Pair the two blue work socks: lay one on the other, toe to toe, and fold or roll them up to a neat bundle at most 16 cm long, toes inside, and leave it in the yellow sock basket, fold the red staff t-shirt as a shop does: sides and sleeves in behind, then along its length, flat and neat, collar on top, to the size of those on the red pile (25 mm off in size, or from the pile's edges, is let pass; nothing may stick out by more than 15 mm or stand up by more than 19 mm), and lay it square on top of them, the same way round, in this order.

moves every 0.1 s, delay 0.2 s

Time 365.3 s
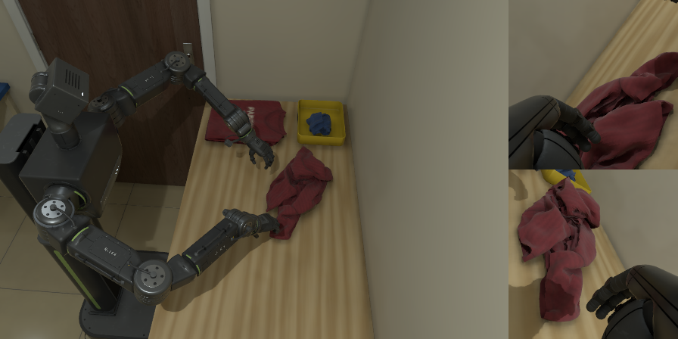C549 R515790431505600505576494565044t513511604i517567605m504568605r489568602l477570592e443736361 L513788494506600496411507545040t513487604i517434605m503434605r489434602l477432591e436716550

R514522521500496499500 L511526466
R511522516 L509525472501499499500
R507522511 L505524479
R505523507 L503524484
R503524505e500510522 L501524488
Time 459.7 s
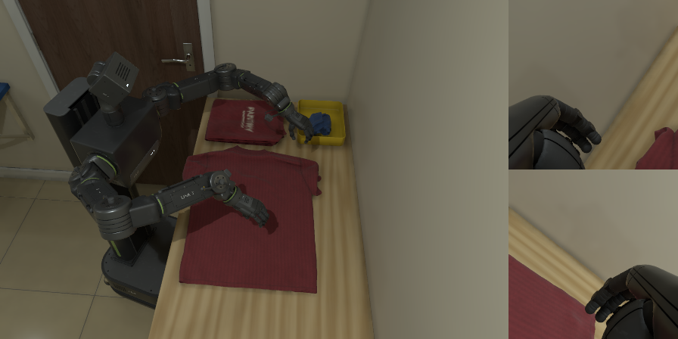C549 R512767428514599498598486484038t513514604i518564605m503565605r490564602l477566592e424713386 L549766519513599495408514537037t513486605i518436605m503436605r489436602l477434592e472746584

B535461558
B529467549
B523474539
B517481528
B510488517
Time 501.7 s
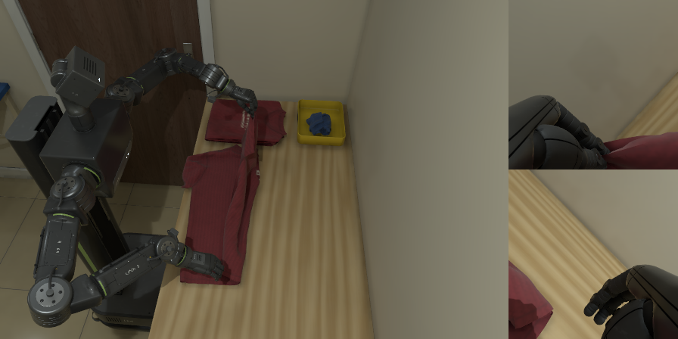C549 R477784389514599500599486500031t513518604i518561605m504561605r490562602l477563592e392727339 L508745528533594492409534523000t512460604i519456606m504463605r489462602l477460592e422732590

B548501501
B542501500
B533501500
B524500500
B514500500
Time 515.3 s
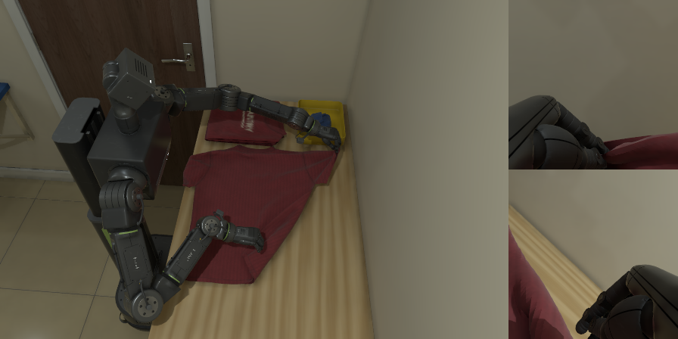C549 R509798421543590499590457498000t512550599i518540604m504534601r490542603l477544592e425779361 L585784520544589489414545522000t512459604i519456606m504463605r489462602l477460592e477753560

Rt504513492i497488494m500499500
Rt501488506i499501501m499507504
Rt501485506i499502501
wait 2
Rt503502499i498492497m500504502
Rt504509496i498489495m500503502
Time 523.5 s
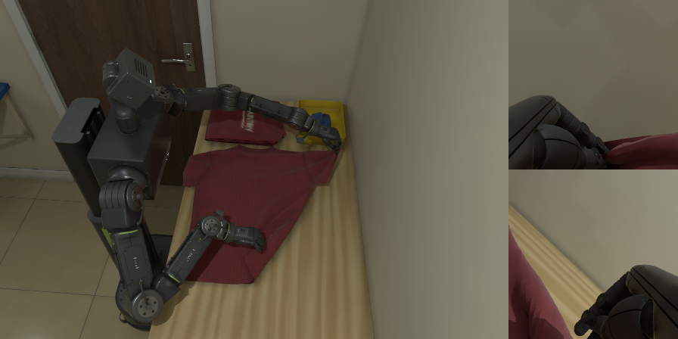C549 R509798421543590499590457498000t511551599i518540605m504534601r490542603l476544592e425779361 L585784520544589489414545522000t512459604i519456606m504463605r489462602l477460592e477753560

R498500502t501484506i499503501m499509504r500501500l500501500
R496501508500501499500t501478506i500509502m499512504r499508501l499507501
R493502516500502497500t501469506i501518501m498524505r500518501l499515501
R489502523500503495500t502466506i501521501m499529506r500521500l500518500
R487503527499503494500t501466506i500521501m498528506r501514499e494525528
R486503529499504494500i501520502l501508499e488529535
R488504528500504494500t500467508i501521503m499523508r500502499l501505499e484530540
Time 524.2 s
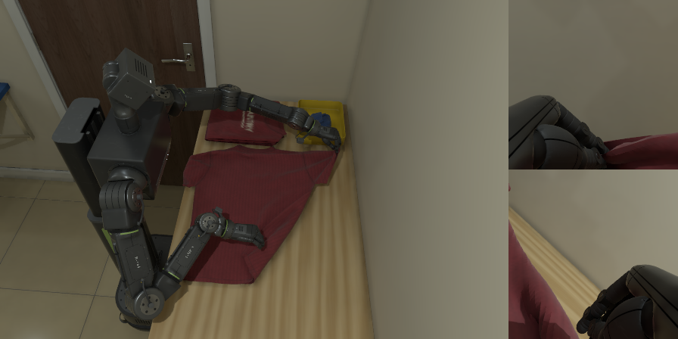C549 R507799427546589498589454496000t512548597i518542602m504538597r489561603l476560593e424785367 L585784520544589489414545522000t512459604i519456606m504463605r489462602l477460592e477753560

R490504526500504495500e481528542
R493506522500504495500i499513502m500516506e480524540
R496507519499504496500m501506502e481520538
R499511516499504496500e481516536
R500514514500504497500m500502500e482513533
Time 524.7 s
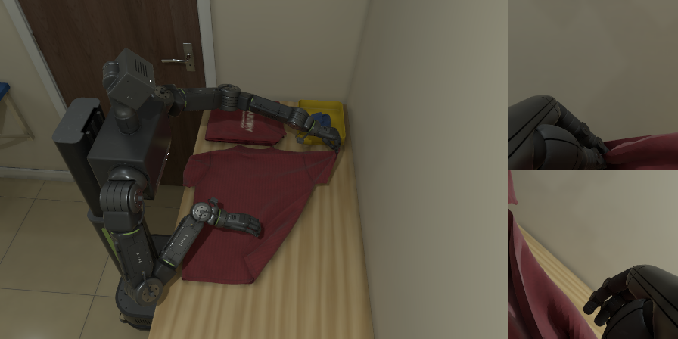C549 R503800438552585495585447491035t512516604i519564605m503562605r489565602l477566591e416796384 L585784520544589489414545522000t512459604i519456606m504463605r489462602l477460592e477753560

R500516513500503497500
R500517512500503497500
R501516510500503498500
R501513507500502498500
R502509504
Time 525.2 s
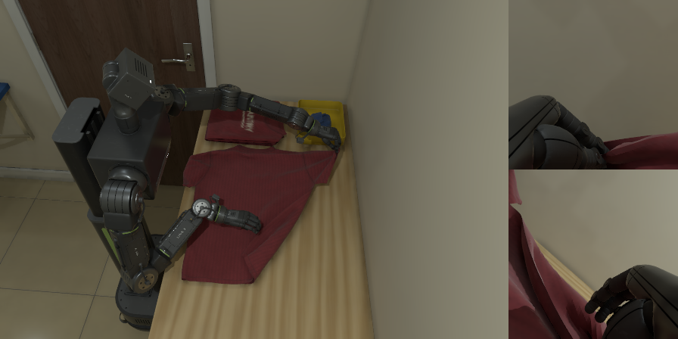C549 R503807444556583491582444487038t512514604i518564606m503564605r489565602l477566591e411800394 L585784520544589489414545522000t512459604i519456606m504463605r489462602l477460592e477753560

R504505501500501499500
R508502498
R513500497
R517500496
R520500495
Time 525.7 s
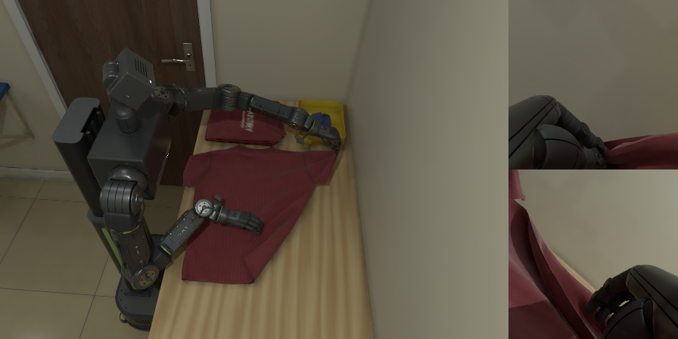C549 R505810445557582490580442485038t512514604i518564606m503564605r489565602l477566591e412800396 L585784520544589489414545522000t512459604i519456606m504463605r489462602l477460592e477753560

R520499494
R518500495
R514499496
R508499497
hold
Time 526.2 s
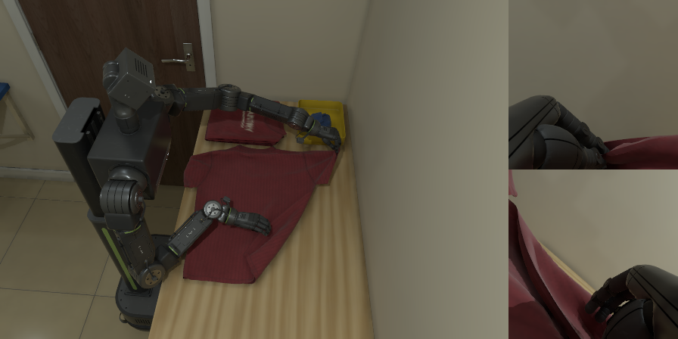C549 R514810443557582490581443485038t512514604i518564606m503564605r489565602l477566591e418800397 L585784520544589489414545522000t512459604i519456606m504463605r489462602l477460592e477753560

hold
Rt500501500
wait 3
R502499499t500501501
R505499498
R508498498
R509498497
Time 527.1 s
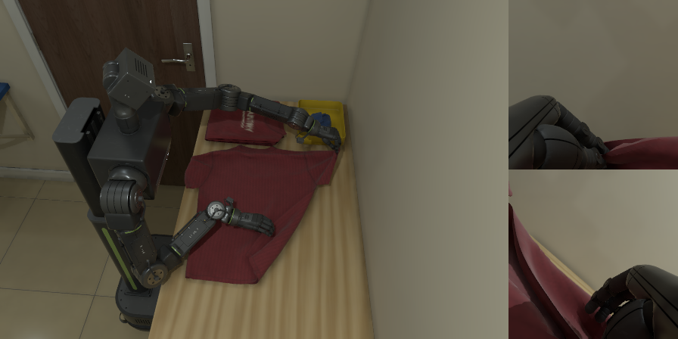C549 R516810443557582490580442485037t513515605i518564606m503564605r489565602l477566591e419800397 L585784520544589489414545522000t512459604i519456606m504463605r489462602l477460592e477753560

R509498497
R507498496t500500499
R503498495
R498499493e501498492
R494499490
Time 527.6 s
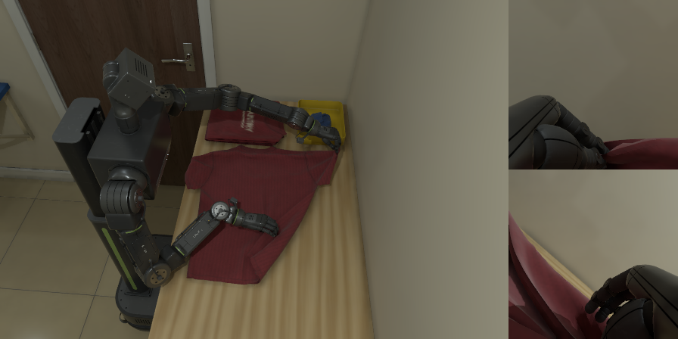C549 R519809442557582490581442485037t513515605i518564606m503564605r489565602l477566591e421800397 L585784520544589489414545522000t512459604i519456606m504463605r489462602l477460592e477753560

R492499487
R490500484
R490500483
R489500482
R489500483
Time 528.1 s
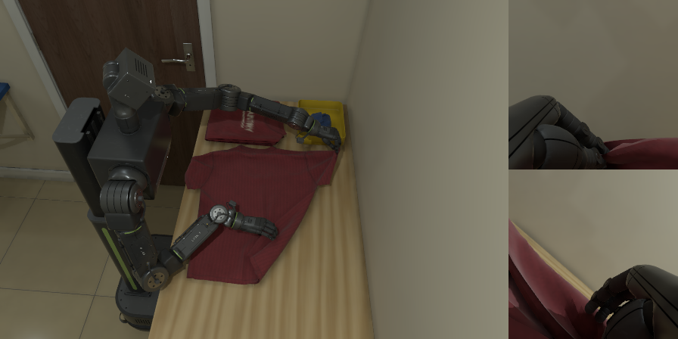C549 R517809437557582490580442485037t513515604i518564606m503564605r489565602l477566591e418799392 L585784520544589489414545522000t512459604i519456606m504463605r489462602l477460592e477753560

R490499485
R492500487
R495499492
hold
hold
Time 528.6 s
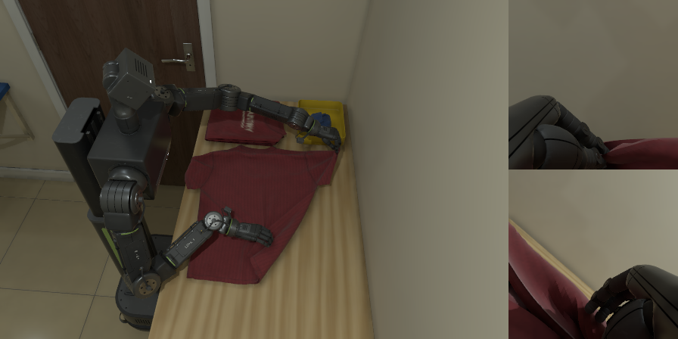C549 R513809430557582490580442485037t513515604i518564606m503564605r489565602l477566591e414797386 L585784520544589489414545522000t512459604i519456606m504463605r489462602l477460592e477753560

hold
R498500499t500502500i500497500m500497500r500497500l500496500
R498501499t500505500i500494500m500495500r500495500l500494500
Rl500494500
R499502500t500504500i500494500m500495500r500495500l500494500
R498502500t500504500i500494500m500495500r500495500l500495500
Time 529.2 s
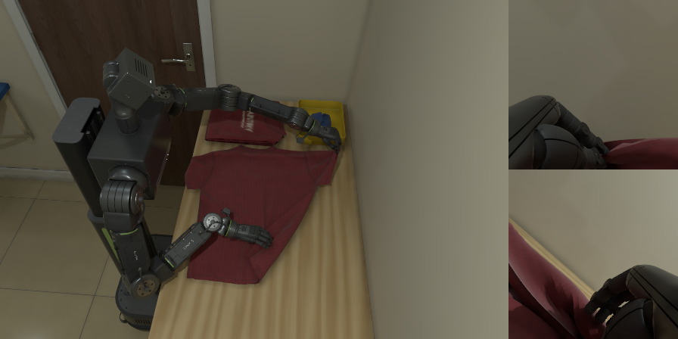C549 R513809430557582490580442485031t513517604i518560606m503561605r489561602l477562591e414797386 L585784520544589489414545522000t512459604i519456606m504463605r489462602l477460592e477753560

R498502500i500494500m500495500l500495500
Rt500504500i500494500m500495500r500495500l500495500
R499501499t500504500i500494500m500495500r500495500l500495500
R499501499t500504500i500494500m500495500l500495500
Rt500504500i500493500m500495500r500495500l500495500
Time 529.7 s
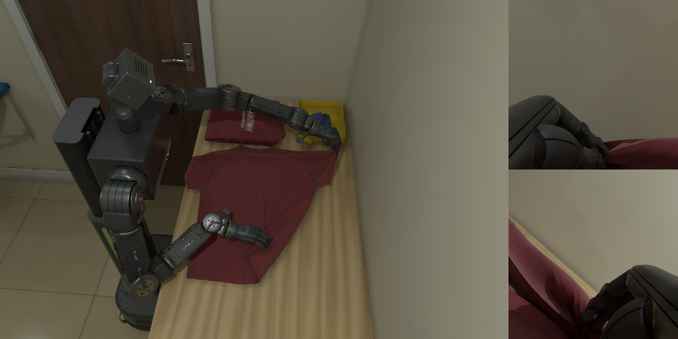C549 R513810430557582490580442485016t513523604i518551606m503553605r489553602l477553592e413797386 L585784520544589489414545522000t512459604i519456606m504463605r489462602l477460592e477753560

R499500500t500504500i500493500m500495500r500495500l500495500
Rt500505500i500493499m500495500r500495500l500495500
Rt500505500i500493498m500495500r500495500l500495500
Rt500505500m500495500r500495500l501495500
Rt500505500m500495500r500495500l501495500
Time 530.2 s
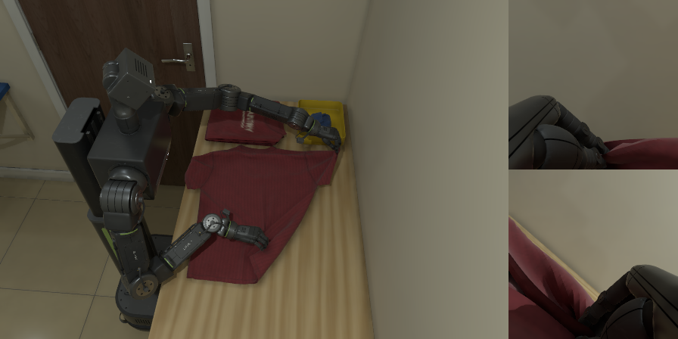C549 R513811430557582490580442485002t513529605i518542605m503545605r489546602l476545592e413797386 L585784520544589489414545522000t512459604i519456606m504463605r489462602l477460592e477753560

Rt500507500m500494500r500495500l501496500
Rt500508500r500495500
Rt500508499i499498500m500498499
Rt502525490i497488495m501492496
Rt505541478i496478488m502488492
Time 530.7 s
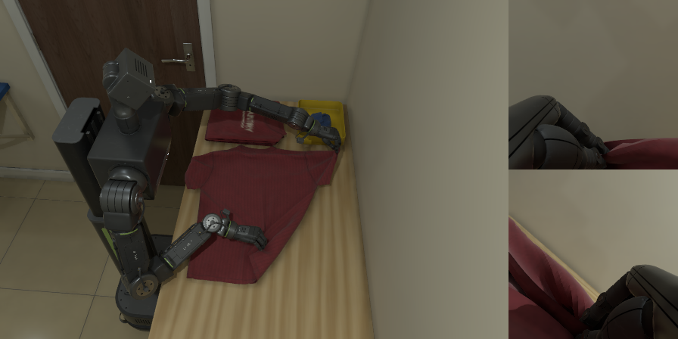C549 R513811430557582490580442485000t512531606i519542606m503541607r489539602l477540592e413797386 L585784520544589489414545522000t512459604i519456606m504463605r489462602l477460592e477753560

Rt507547469i494475485m502485491
Rt507545470i492478487
Ri494475485
hold
hold
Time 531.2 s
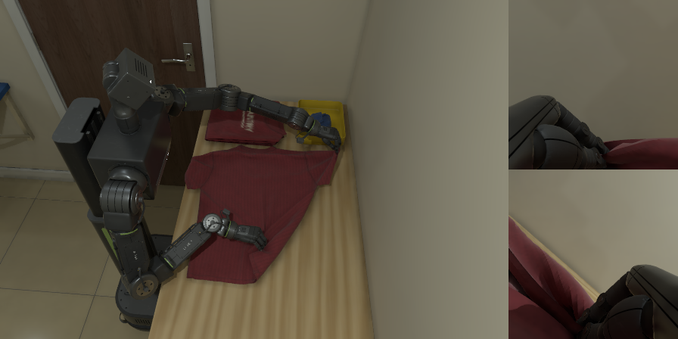C549 R513811430557582490580442485000t512536605i519541605m503540606r489538602l477540592e413797386 L585784520544589489414545522000t512459604i519456606m504463605r489462602l477460592e477753560

R502494496500499501500
R505489492500498502500
R509483487500497503500e515492484
R510480485501497504500e517490481
R512477483501497504500
R512477483501497504500
R511479485501497504500
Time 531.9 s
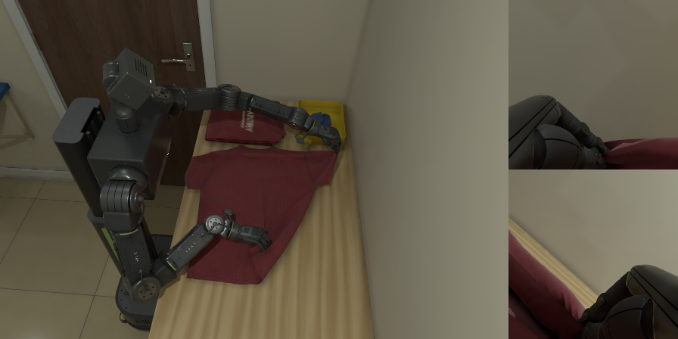C549 R516805426554584492583446488000t512536605i519542605m503540606r489538602l477540592e418794380 L585784520544589489414545522000t512459604i519456606m504463605r489462602l477460592e477753560

R509482487500497503500
R505487491500498502500
hold
hold
hold
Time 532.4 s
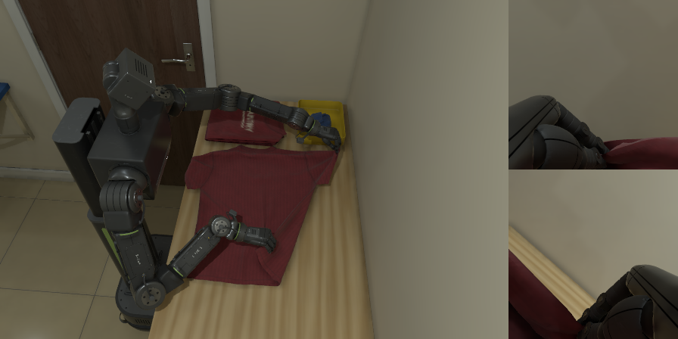C549 R520798421550587495586450491000t512536605i519542605m503540606r489538602l477540592e423790375 L585784520544589489414545522000t512459604i519456606m504463605r489462602l477460592e477753560

hold
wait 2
R505499497
R511498494500499501500 L499500499
R518497490500498502500 L500501499
R521496488500497503500 L501502498
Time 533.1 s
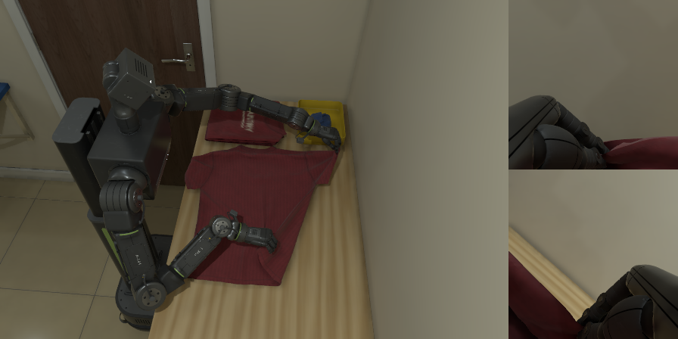C549 R522798420549587495586450491000t512536605i519542605m503540606r489538602l477540592e424790375 L585784520544589489414545522000t512459604i519456606m504463605r489462602l477460592e477753560

R524495486500497503500 L501502498
R526494486501496503500 L501502498
R527494486501496503500
R528495486501497503500 L501502499
R528496487500497503500e524486495 L501502499
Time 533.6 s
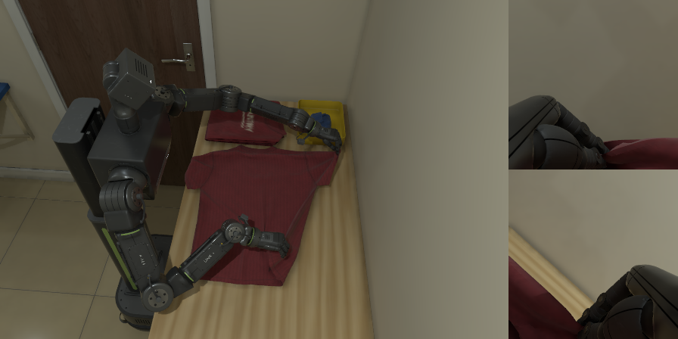C549 R532796415545589498589454495000t512536605i519542605m503540606r489538602l477540592e432786372 L586786520544589489414545522000t512459604i519456606m504463605r489462602l477460592e477753559

R528497488500497503500e523486496 L501503498
R528499490500497502500e522488499 L502504498
R528502491500498502500 L502505499
R528506492500498502500 L503506499
R529510492500498502500 L504507499
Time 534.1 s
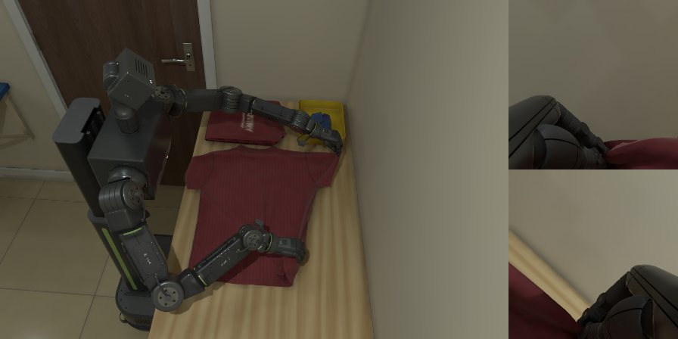C549 R545796410542591499591458499000t512536605i519542605m503540606r489538602l477540592e442781371 L587787519544589489414545522000t512459604i519456606m504463605r489462602l477460592e478754558

R530513492500498501500 L505509499
R530515493500498501500 L505509498
R528516494500498501500 L504509499
R526516494 L504509499
R523514495500499501500 L503508499
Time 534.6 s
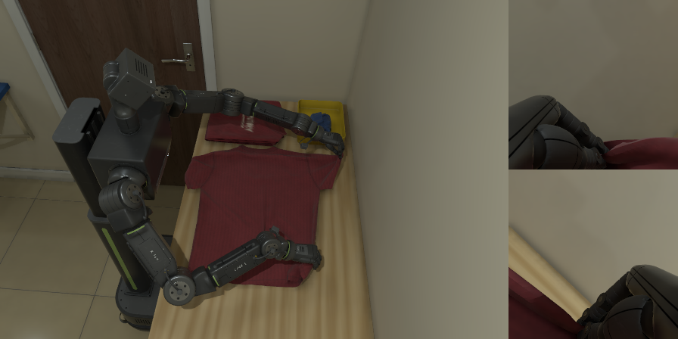C549 R558802407539592501592461502000t512536605i519542605m503540606r489538602l477540592e450778375 L589791519544589489414545522000t512459604i519456606m504463605r489462602l477460592e480754554

R520512496500499501500 L503507499
R512507498
R505503499
hold
hold
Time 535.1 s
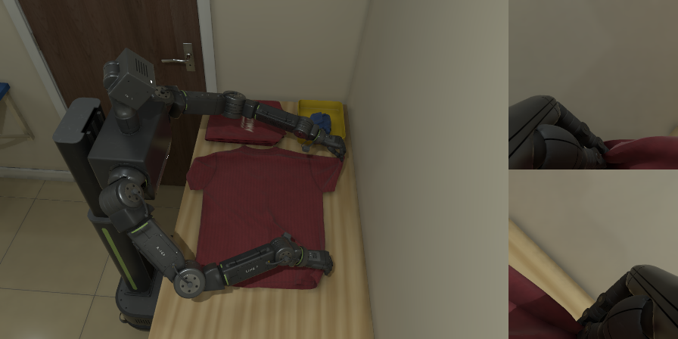C549 R565807406537593502593462503000t512536605i519542605m503540606r489538602l477540592e456776379 L591794519544589489414545522000t512459604i519456606m504463605r489462602l477460592e481755552

hold
hold
hold
hold
L498499499
hold
hold
L498499499
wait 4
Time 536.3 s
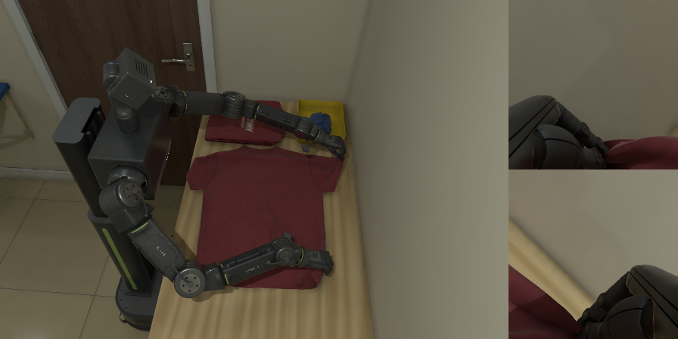C549 R565807406538593501593462503000t512536605i519542605m503540606r489538602l477540592e456776379 L591794518544589489414545522000t512459604i519456606m504463605r489462602l477460592e481755552

R497497500 L493493499
R495494500500500499500 L488487500
R493491500 L483481500500500499500
R492489501500500498500 L480477500
R490488501 L477474499
R489487500500500498500 L476473499
R489487500500501498500 L474472500
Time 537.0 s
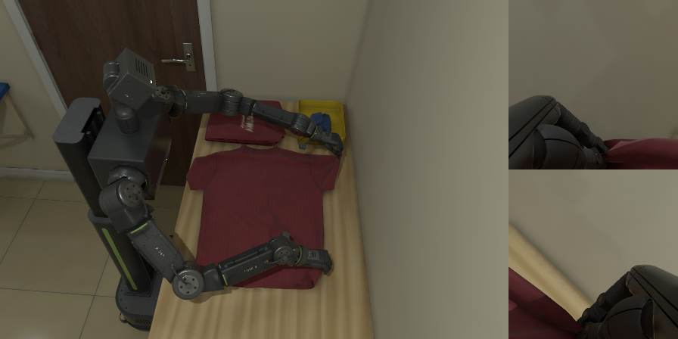C549 R563804406539592501592461503000t512536605i519542605m503540606r489538602l477540592e454776377 L586788518545589489414546522000t512459604i519456606m504463605r489462602l477460592e477755559

R489487501500501498500 L473473500499500499500
R488489501500501498500 L472476500
R488490501500500498500 L472479500
R487492500500500498500 L470483499
R487494500500500498500 L469484499500501500500e485493519
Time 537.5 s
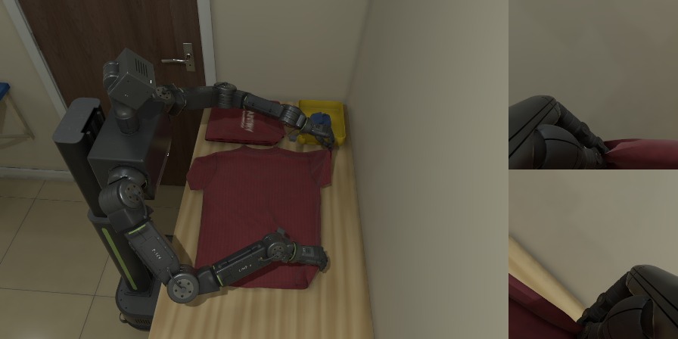C549 R559799406542591501591458502000t512536605i519542605m503540606r489538602l477540592e450777374 L575777518546588489414547521000t512459604i519456606m504463605r489462602l477460592e470754568

R486494500500500498500 L466486499e483493520
R485494500500500498500e490501492 L465488500500501499500e482493520
R484495500500501498500e489501492 L463489500
R483495500 L462490500
R483497500500500498500 L462492500
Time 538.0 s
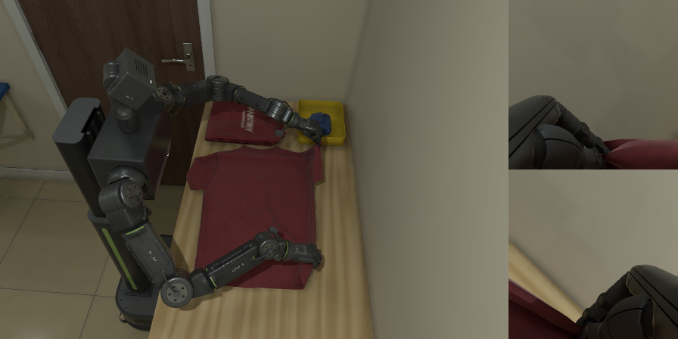C549 R553796406545590501590455501000t512536605i519542605m503540606r489538602l477540592e446778371 L560771518547588489415548522000t512459604i519456606m504463605r489462602l477460592e462751577

R483497500500500498500 L462495500499500500500
R484499500500500498500 L462499500
R484500500500501498500 L462502500
R484502500 L462505500
R483503500500500498500 L462507500500500500500
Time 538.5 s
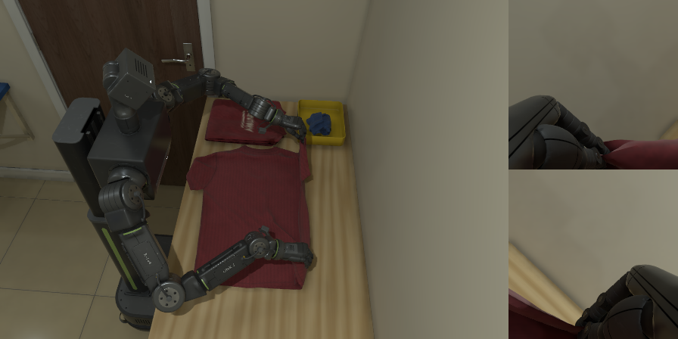C549 R547795406547588501588453501000t512536605i519542605m503540606r489538602l477540592e440780369 L546769518548587488415549521000t512459604i519456606m504463605r489462602l477460592e453749584

R483504500500500498500 L462509500
R484504500500500498500 L462511500500501500500
R485504500500501498500 L464512500
R486505500 L466512500500501499500
R486506500500500498500 L469513500
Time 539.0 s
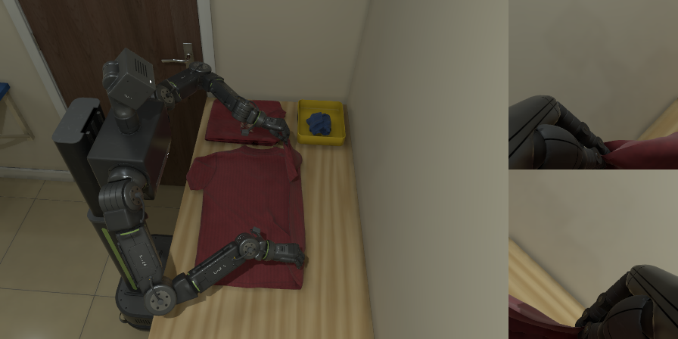C549 R540797406549587500587451500000t512536605i519542605m503540606r489538602l477540592e434782367 L531772518548587488416550521000t512459604i519456606m504463605r489462602l477460592e443745589

R487506500500500498500 L471515499
R488507499 L472517499
R489508500500501499500 L473518500499500500500
R489508500500501498500 L475520500
R489509500 L477521500
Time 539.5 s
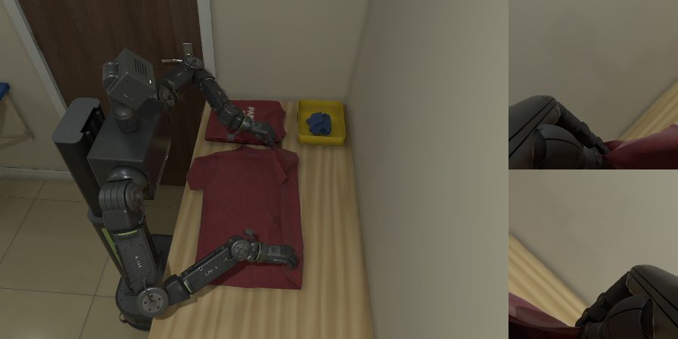C549 R535799406551586500586449500000t512536605i519542605m503540606r489538602l477540592e428784367 L518778518549586488416551522000t512459604i519456606m504463605r489462602l477460592e436742592

R490509500500500498500 L479522500500500500500
R492509500 L481521500
R493510500500500499500 L483522500
R493510499500501498500 L484522500
R493510499 L485523500
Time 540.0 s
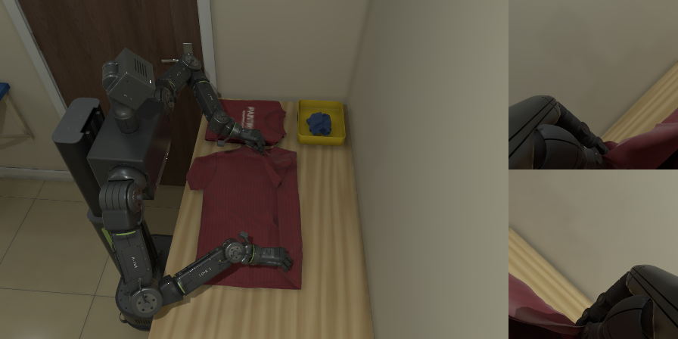C549 R531803406553585500585447500000t512536605i519542605m503540606r489538602l477540592e423786368 L509787518549586487417551521000t512459604i519456606m504463605r489462602l477460592e432742593

R494510500 L486524500500500499500
R494510500500500499500 L488524500
R495510500500500499500 L489522500e498509498
R495508500500500498500 L490520500e498508498
R496507500 L491516500e499506498
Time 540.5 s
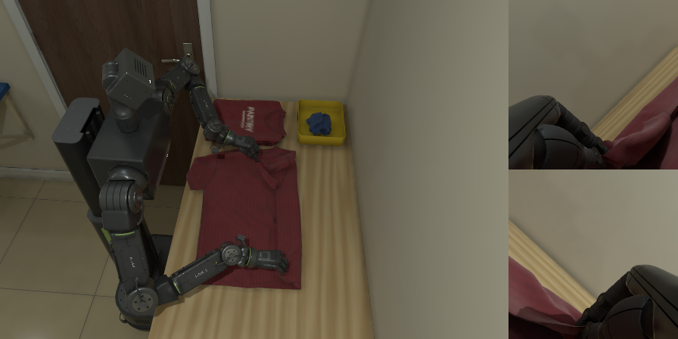C549 R529808406555584500584445499000t512536605i519542605m503540606r489538602l477540592e419788370 L504798518550586487417552521000t512459604i519456606m504463605r489462602l477460592e430746592

R497504500 L494511500
hold
hold
hold
hold
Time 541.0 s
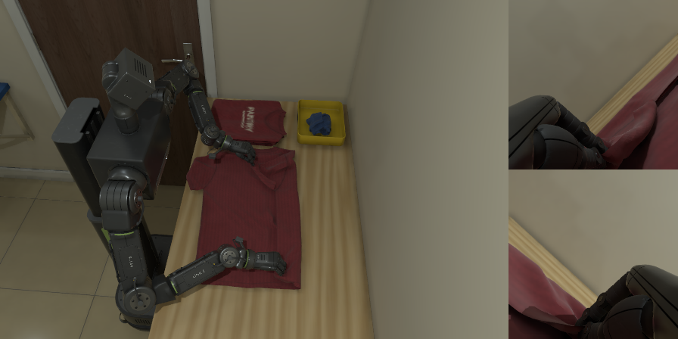C549 R528810406556583500583444499000t512536605i519542605m503540606r489538602l477540592e418789371 L501803518550586487417552521000t512459604i519456606m504463605r489462602l477460592e430748592

hold
hold
L500499500
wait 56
R498499499 L497503501499500499500
R497499498 L494507502
R496499498 L491511503499500498500
R495499498 L490512504
